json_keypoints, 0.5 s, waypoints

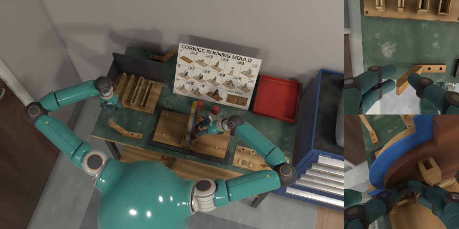R 420 -126 138, 0 69 -72, 93 -27 -26, 15, tips 0 -9 145, 12 16 145, -12 30 147. L 396 303 177, 0 0 -100, 2 -100 0, 16, tips 0 17 146, 12 -16 147, -12 -16 147. Base. Camera -263 -248 1718, 41 15 -90, 28 -96 -3
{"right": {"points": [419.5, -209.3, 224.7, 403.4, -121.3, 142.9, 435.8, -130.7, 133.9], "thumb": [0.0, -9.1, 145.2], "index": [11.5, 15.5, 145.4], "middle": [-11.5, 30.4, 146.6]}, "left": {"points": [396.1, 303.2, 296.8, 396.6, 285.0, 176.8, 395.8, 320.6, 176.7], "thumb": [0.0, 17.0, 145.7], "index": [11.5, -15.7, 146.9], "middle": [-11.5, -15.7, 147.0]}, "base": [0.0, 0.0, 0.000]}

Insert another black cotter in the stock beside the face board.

{"right": {"points": [419.4, -209.4, 203.6, 410.1, -123.3, 119.9, 429.1, -128.8, 114.7], "thumb": [0.0, -4.9, 143.6], "index": [11.5, 9.8, 143.4], "middle": [-11.5, 30.2, 147.3]}, "left": {"points": [396.6, 303.1, 296.6, 396.8, 285.9, 176.6, 396.0, 320.1, 176.6], "thumb": [0.0, 16.5, 145.8], "index": [11.5, -15.6, 147.0], "middle": [-11.5, -14.4, 145.2]}, "base": [0.1, -0.1, 0.000]}
